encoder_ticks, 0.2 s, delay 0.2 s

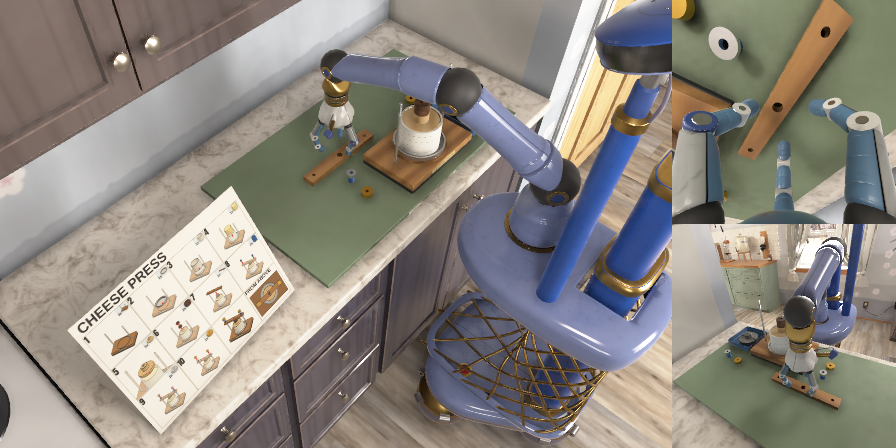R joints -37 43 -34 74 24 70 2, 587 165 66, 0 0 -100, 100 1 0, 64, tips 0 -40 146, 35 20 146, -35 20 147. Torso joints 507. Base. Camera -229 1039 1231, 43 -45 -78, -74 -68 -1
1625,2537,1662,2892,2322,2843,2067,64,0,-40,146,35,20,146,-35,20,147,507,0,0,2048

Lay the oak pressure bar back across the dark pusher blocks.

1624,2539,1662,2894,2324,2840,2072,64,0,-40,146,35,20,146,-35,20,147,507,0,0,2048
